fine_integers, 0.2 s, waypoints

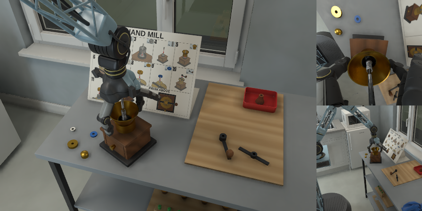R 697 2 129, 5 -1 -100, 93 -35 5, 105, tips 0 -66 176, 30 121 160, 0 63 179, -30 124 157. Base. Camera 107 -351 769, 70 28 -66, 35 -94 -3
69657,221,12896,25539,17645,490,10481,0,-6556,17579,3034,12135,15998,0,6255,17854,-3034,12431,15724,0,0,0

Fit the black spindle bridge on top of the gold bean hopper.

69663,235,14496,25597,17685,413,10555,0,-6528,17586,3034,12524,15615,0,6298,17851,-3034,12385,15779,2,0,0
